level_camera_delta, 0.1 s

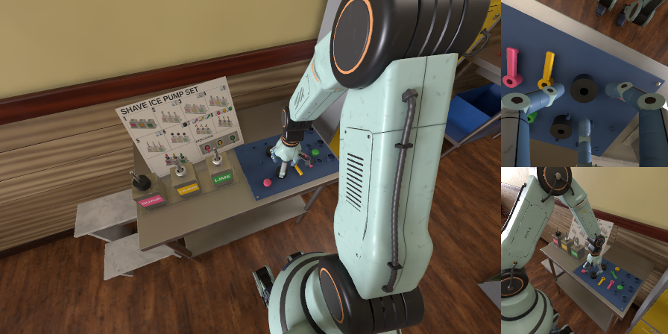R 132 634 422, 0 100 0, -97 0 -25, 64, tips 0 -40 147, 35 20 146, -34 20 146. Base. Head -21 57. Camera 703, 0 84 55, 100 0 0

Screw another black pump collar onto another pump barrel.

R500508502500500500501i500500500m499500500 B500500500
